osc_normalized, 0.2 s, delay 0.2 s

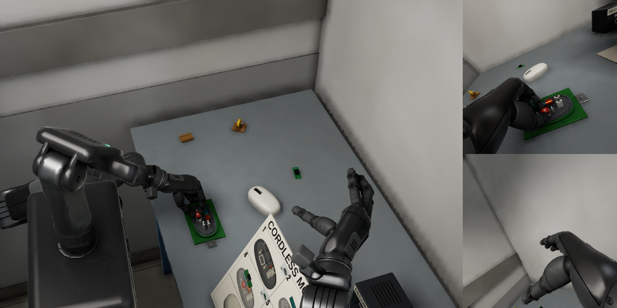R 437 -35 508, -5 98 -20, 90 14 42, 96, tips 15 -12 123, 21 106 124, 4 106 125, -13 107 122, -28 104 102. L 263 357 36, 23 -26 -94, -97 -14 -20, 1, tips 15 -35 124, 16 -58 125, 7 -44 70, -10 -40 62, -22 -39 56. Base. Camera 114 -647 1300, 17 68 -72, 97 -24 0

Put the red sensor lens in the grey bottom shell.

[0.000, 0.000, 0.000, 0.000, 0.000, 0.000, -1.00, 0.000, 0.000, 0.000, 0.000, 0.000, 0.000, 0.000, 0.000, 0.000, 0.000, 0.000, 0.000, 0.000, 0.000, 0.000, -0.008, -0.010, -0.011, 0.000, 0.000, 0.000, 1.00, 0.000, 0.000, 0.000, 0.000, 0.000, 0.000, 0.000, 0.000, 0.000, 0.000, 0.000, 0.000, 0.000, 0.000, 0.000, 0.000, 0.000, 0.000]
